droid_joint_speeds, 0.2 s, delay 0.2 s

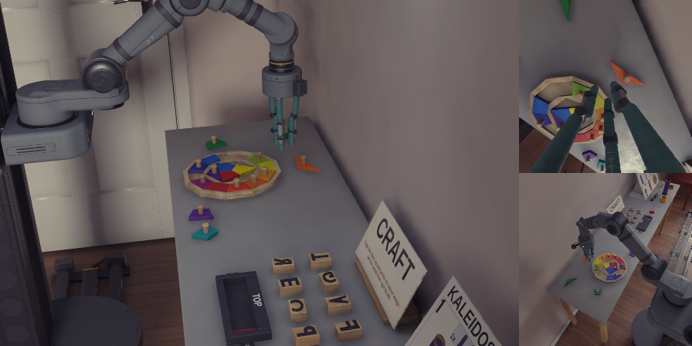R joints 7 -2 44 80 -18 66 60, 649 -50 70, -1 0 -100, 99 14 -1, 30. Torso joints 668. Base. Camera 357 -1818 872, 11 89 -44, 99 -15 -4

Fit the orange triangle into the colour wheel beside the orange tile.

[0.00, 0.02, 0.29, -0.54, -0.11, 0.32, -0.16, 0.77, 0.000, 0.000, 0.000, 0.00]
